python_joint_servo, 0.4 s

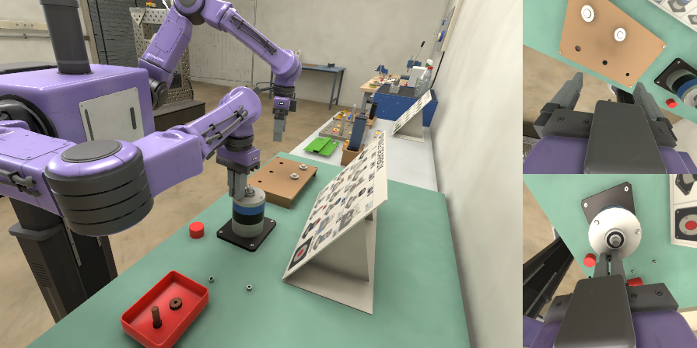R joints 93 21 93 103 56 114 160, 425 3 134, 0 0 -100, 91 -42 0, 9. L joints 160 20 3 103 -4 -70 28, 491 310 197, 0 0 -100, 0 -100 0, 94. Torso joints 740. Base. Camera 562 -557 488, -12 88 -46, 98 17 7
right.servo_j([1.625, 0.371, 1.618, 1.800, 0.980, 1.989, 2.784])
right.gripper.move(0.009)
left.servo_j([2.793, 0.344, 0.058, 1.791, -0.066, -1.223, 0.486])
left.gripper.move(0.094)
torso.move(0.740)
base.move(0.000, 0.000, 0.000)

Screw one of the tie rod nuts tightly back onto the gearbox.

right.servo_j([1.626, 0.369, 1.618, 1.798, 0.981, 1.989, 2.780])
right.gripper.move(0.024)
